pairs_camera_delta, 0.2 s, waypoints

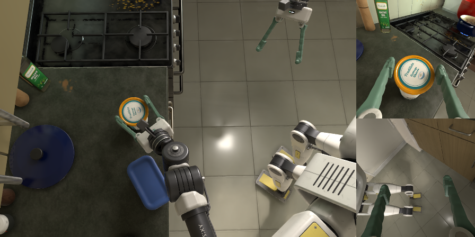R 344 -221 996, -20 88 44, -82 -40 42, 124. L -144 -25 939, -56 -55 63, 78 -60 17, 96. Camera 1030, 1 -27 -96

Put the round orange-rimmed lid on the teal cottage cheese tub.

R: position x=+0 y=+0 z=+0 | L: position x=-2 y=-3 z=+1 rotation rx=-0.5 ry=+0.5 rz=-0.1 grip=-3
